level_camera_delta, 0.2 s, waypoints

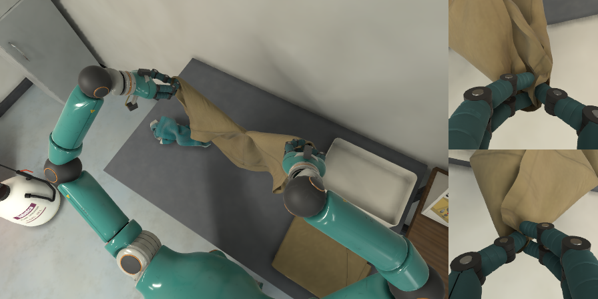R 129 669 279, 17 71 68, -97 0 24, 0, tips 0 -5 144, 12 4 147, -12 6 146. L -213 673 492, 57 71 42, -60 0 80, 0, tips 0 19 143, 12 3 145, -12 3 143. Base. Camera 1170, -9 92 39, 99 10 0

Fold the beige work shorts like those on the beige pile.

R500500500500500500500t500527482i500475485m500478487 L500500500500500500500t500475488i500520487m500515491
